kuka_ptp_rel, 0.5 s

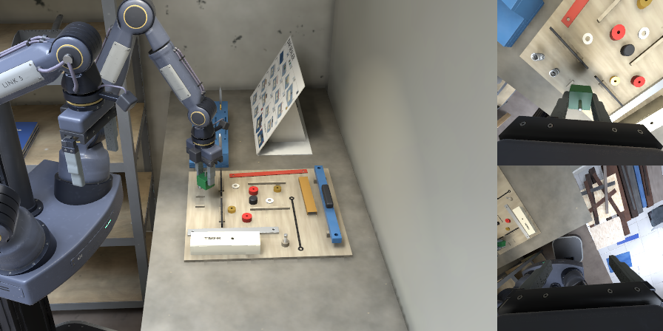R joints -19 8 3 64 -21 115 14, 380 -231 520, 0 0 -100, 0 -100 0, 110. L joints 8 22 -17 121 -23 32 59, 353 334 96, 1 0 -100, 89 -46 1, 39. Torso joints 592. Base. Camera 934 -1013 1138, -26 78 -56, 95 32 0

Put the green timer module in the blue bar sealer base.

L: PTP_REL {A1 26.93, A2 -4.40, A3 3.92, A4 -7.41, A5 6.97, A6 3.66, A7 -49.08}
L: GRIP(30.8)
